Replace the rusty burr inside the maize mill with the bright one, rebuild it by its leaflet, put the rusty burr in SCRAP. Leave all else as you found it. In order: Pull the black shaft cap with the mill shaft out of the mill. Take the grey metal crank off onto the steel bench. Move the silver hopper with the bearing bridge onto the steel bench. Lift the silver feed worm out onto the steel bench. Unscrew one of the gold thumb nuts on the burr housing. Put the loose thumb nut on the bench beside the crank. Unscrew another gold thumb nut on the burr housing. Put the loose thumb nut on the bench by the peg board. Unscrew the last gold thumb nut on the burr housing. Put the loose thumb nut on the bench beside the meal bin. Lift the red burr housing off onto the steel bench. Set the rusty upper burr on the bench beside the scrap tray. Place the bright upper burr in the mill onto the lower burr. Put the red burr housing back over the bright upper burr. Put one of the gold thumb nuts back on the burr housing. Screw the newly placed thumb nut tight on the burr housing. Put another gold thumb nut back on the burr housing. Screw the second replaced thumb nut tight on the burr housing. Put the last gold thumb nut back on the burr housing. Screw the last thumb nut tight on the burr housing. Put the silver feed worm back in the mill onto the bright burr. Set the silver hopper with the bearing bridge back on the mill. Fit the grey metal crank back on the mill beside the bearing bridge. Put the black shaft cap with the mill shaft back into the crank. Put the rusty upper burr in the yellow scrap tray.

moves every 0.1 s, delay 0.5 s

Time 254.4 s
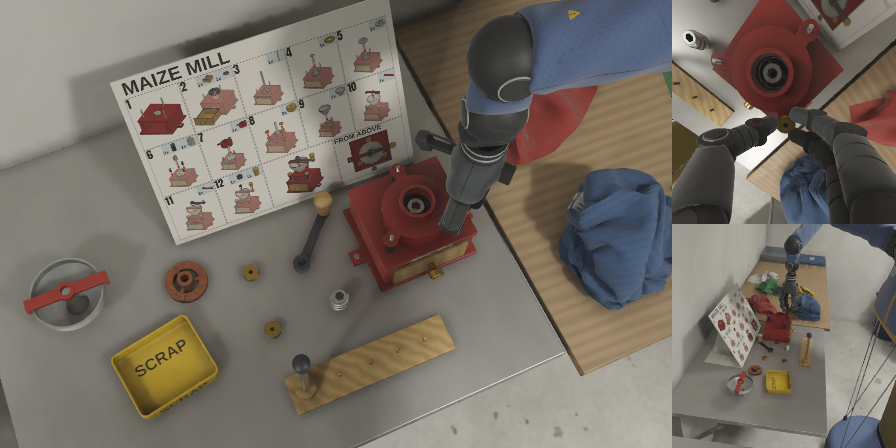C567 R544765375500600500552500585013t500481676i515516677m485517677e644643379

R499499500500550500500
R499499500500550500500e503505499
R499499500500549500500
R499499500500549500500
R500499499500550500500e502503499
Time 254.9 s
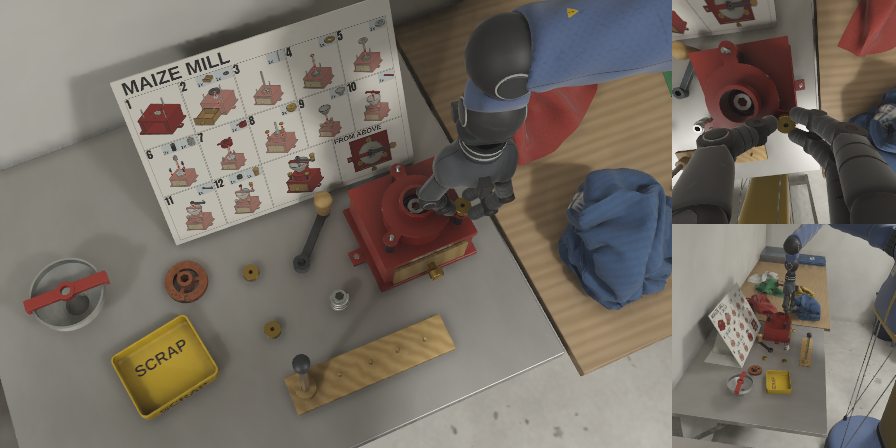C567 R544765375500600500599500511013t500481676i515517677m485517677e645645379

R500499499500550500500
R500499499500550500500
R500499499500549500500
R500499499500550500500e504503498
R500499498500550500500
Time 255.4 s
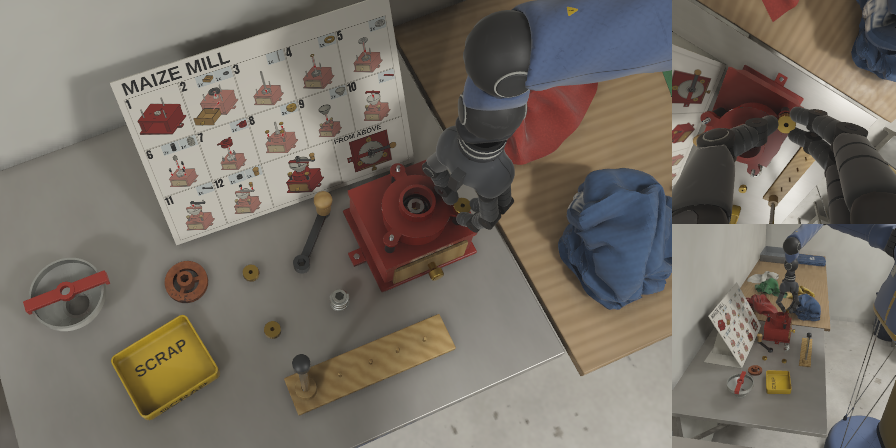C567 R544765376500600500570500429013t500481676i515517677m485517677e645647379

R500499498500550500500
R500499498500549500500e504505498
R500499498500550500500
R499499498500550500500
R499499498499550500500t500512495m500493498e502502499
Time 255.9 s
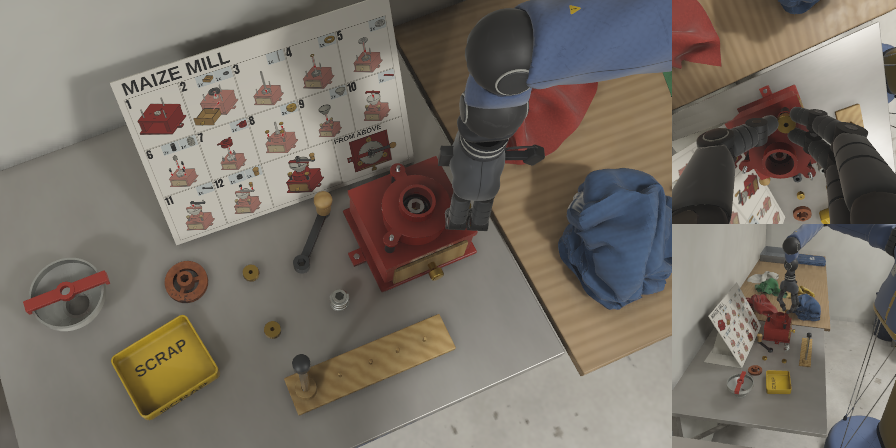C567 R545766376500600500487500401013t500481676i515517677m485516677e646648379

R500499498499549500500
R499499498500549500500
R499499498500550499500
R499499498500550500500e502505498
R499499497500550500500
